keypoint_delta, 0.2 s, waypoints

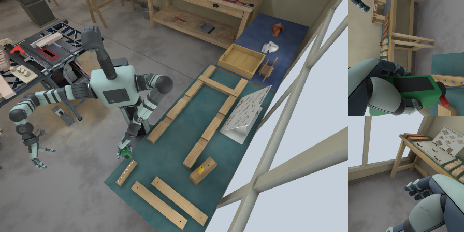R -723 906 305, 45 89 -8, -18 0 -98, 80, tips 13 -7 104, 18 86 105, 3 86 105, -11 86 102. L -312 984 367, 13 90 -42, 92 5 39, 36, tips 9 -20 106, 22 -68 106, 4 -70 107, -10 -91 101. Base. Camera 1206, -2 84 54, 100 2 0

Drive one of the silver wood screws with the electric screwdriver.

R500500500501500506500500497t500500500i500500500m500500500r500501500 L498509507487498489513498499t505465487i498517497m500513498r500500500 B500500500
